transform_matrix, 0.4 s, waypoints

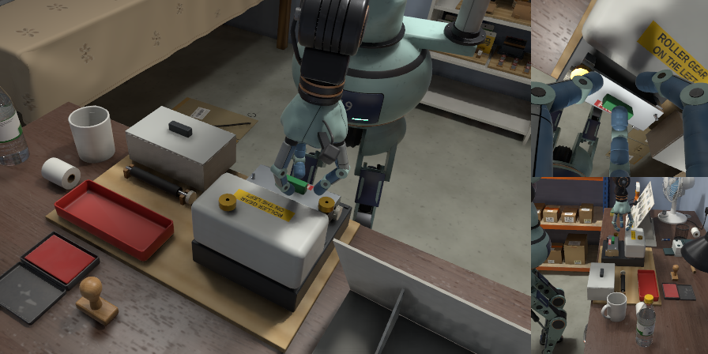R 449 -16 171, 6 -4 -100, -10 -99 3, 36, tips 0 -26 146, 22 13 146, -22 13 146. Base. Camera 997 74 648, -73 -20 -65, -30 95 5
matrix: 0.994 -0.098 0.056 0.449 -0.096 -0.995 -0.035 -0.016 0.059 0.030 -0.998 0.171; gripper: 0.036; thumb: 0.000 -0.026 0.146; index: 0.022 0.013 0.146; middle: -0.022 0.013 0.146
base: 0.000 0.000 0.000

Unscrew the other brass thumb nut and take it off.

matrix: 0.587 -0.805 0.085 0.423 -0.807 -0.591 -0.020 0.018 0.066 -0.056 -0.996 0.163; thumb: 0.000 -0.025 0.147
